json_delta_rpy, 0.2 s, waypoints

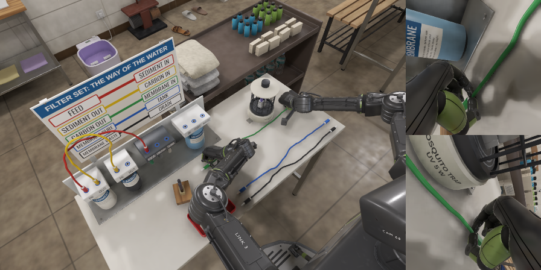R 578 -455 0, 0 -49 -87, 100 -1 0, 0, tips 18 38 106, 19 54 107, 6 43 69, -10 40 61, -21 40 55. L 576 36 -1, 0 50 -86, -100 -1 -1, 0, tips 16 -39 105, 20 -52 106, 7 -44 64, -10 -41 57, -21 -40 52. Base. Camera 151 310 947, 49 -30 -82, -61 -79 -7

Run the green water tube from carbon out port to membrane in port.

{"right": {"position": {"x": -17.0, "y": 2.4, "z": 11.8}, "rotation": {"roll": -0.1, "pitch": 0.2, "yaw": 0.0}, "thumb": {"thumb_x": 3.8, "thumb_y": 23.2, "thumb_z": -17.0}, "index": {"index_x": 4.8, "index_y": -21.6, "index_z": -16.1}, "middle": {"middle_x": 0.0, "middle_y": 0.0, "middle_z": -3.0}, "ring": {"ring_x": 0.0, "ring_y": 0.0, "ring_z": -3.0}, "little": {"little_x": 0.0, "little_y": 0.0, "little_z": -2.0}}, "left": {"position": {"x": -5.3, "y": 2.7, "z": 16.4}, "rotation": {"roll": 0.2, "pitch": 0.3, "yaw": 0.1}, "thumb": {"thumb_x": 5.0, "thumb_y": -22.0, "thumb_z": -15.0}, "index": {"index_x": 4.0, "index_y": 20.0, "index_z": -14.0}, "middle": {"middle_x": 0.0, "middle_y": -1.0, "middle_z": -1.3}, "ring": {"ring_x": -1.0, "ring_y": -0.8, "ring_z": -0.6}, "little": {"little_x": 0.0, "little_y": -0.9, "little_z": -0.5}}, "base": {"forward": 0.1, "left": 0.0, "turn_left": 0.0}}
